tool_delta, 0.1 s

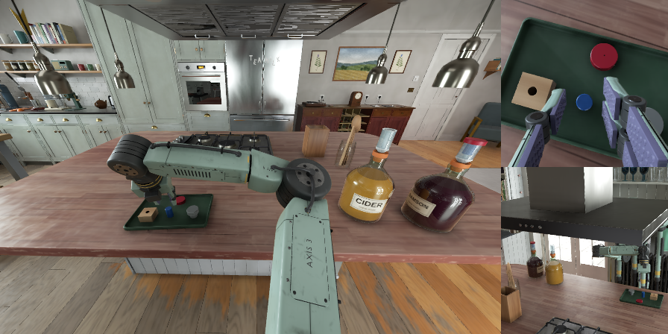R -285 355 440, -16 86 49, 95 0 31, 38. Base. Head 21 28. Camera 441, 0 47 88, 100 0 0

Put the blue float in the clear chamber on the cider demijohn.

R495500514 E499500
